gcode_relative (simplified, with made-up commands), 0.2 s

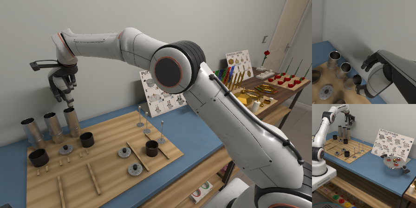R 823 321 220, -1 0 -100, 97 26 0, 64, tips 21 24 177, 33 109 178, 9 110 178, -14 57 94, -31 55 85. Base. Camera 79 341 571, 70 -51 -50, -58 -82 2

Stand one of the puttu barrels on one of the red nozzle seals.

G91 G1 X-1.1 Y-0.7 Z-12.2 A0.1 B-0.7 C0.0 S64.2
